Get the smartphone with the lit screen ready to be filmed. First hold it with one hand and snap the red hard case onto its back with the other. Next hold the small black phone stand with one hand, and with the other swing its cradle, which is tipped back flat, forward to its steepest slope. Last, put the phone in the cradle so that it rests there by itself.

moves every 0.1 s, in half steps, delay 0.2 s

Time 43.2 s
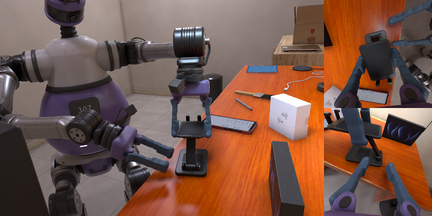C522 R494584373590537479477500403043e369567414 L509573382496598478402500520063e520535472

hold
hold
hold
R509502499 L503482501
R521506495 L506456501
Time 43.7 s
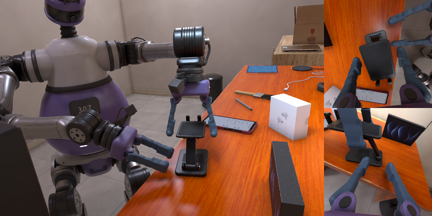C522 R494584373590537479477500403043e369567414 L508573382496598478402500520091e520535472

R530504494 L525452512
R532504493 L551468525
R530504494 L562492530498500501500
R525502495 L553508524e529502536
R520500494 L536518517
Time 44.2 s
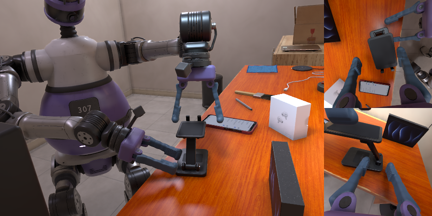C522 R500585372590537479477500403043e377566417 L515565385496598478402500520091e522531475

R514500495 L518522509
R508502497 L507518503499500498500
hold
L500500500
R500500500
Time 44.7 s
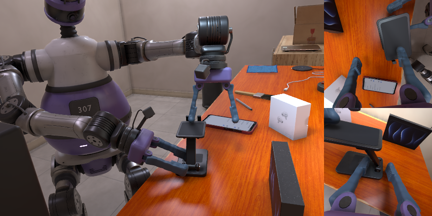C522 R504585371590537479477500403043e384564420 L523569389495597477402500520091e527533480

R500500500500500500475
hold
hold
hold
hold
